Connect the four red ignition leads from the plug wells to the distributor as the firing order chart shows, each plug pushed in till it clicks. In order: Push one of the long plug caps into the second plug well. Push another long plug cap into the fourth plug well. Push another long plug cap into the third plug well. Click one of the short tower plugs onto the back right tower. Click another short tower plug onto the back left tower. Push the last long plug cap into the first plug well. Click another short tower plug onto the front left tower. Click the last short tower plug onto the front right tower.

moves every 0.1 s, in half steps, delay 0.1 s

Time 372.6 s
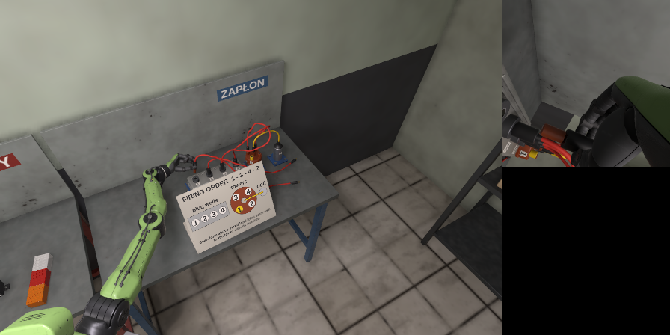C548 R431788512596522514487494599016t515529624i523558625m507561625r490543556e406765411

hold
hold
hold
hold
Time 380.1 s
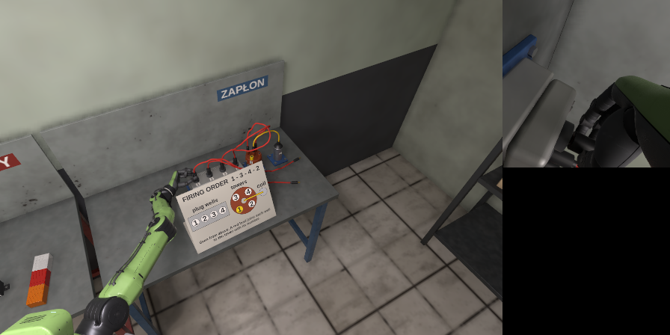C548 R429807510592507538463493593014t509530623i523559625m503560625r490543556e415768409

R503518505498496502500
R501520504498494502500
R499522504
R500522502
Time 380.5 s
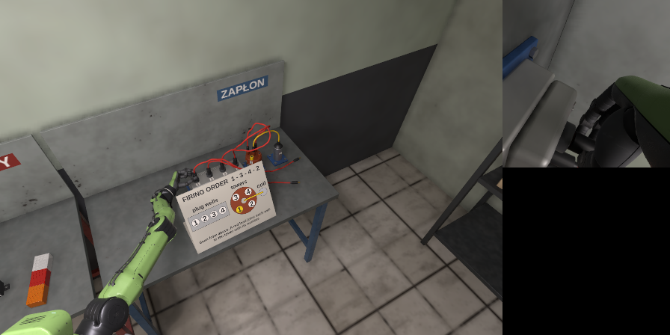C548 R429808510591507540461493592014t508530623i523559625m503560624r490543556e415768408

R500522500496500501500
R504522499
R506520501
R506522503496498501500
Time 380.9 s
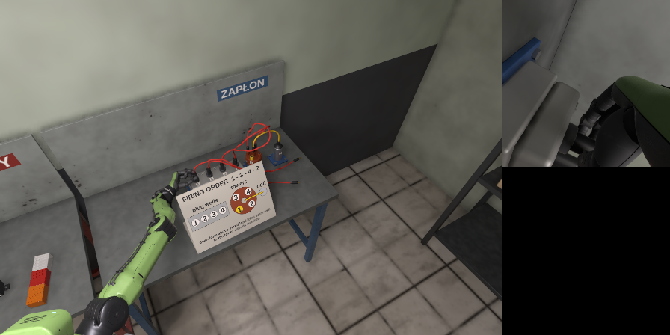C548 R429808510591508540461493592014t508530623i523559625m503560624r490543556e416768408

R506522503496496501500
R503524505496496501500
R499526504496496501500
R500526502
